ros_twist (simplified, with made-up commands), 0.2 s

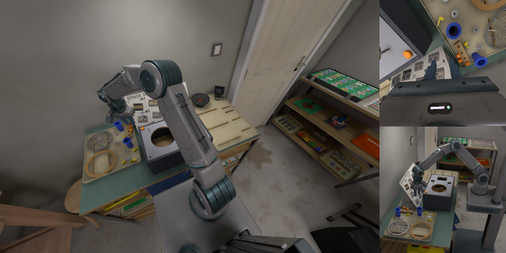R 596 231 1032, 7 -7 -99, 48 88 -2, 32. Base. Camera -7 118 1598, 58 -27 -77, -42 -91 0

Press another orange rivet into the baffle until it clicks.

twist: {linear: {x: 0.133, y: 0.117, z: -0.144}, angular: {x: -0.08, y: -0.17, z: -0.37}}
gripper: {position: 0.032}
cmd_vel: {linear: {x: 0.000, y: 0.000}, angular: {z: 0.00}}
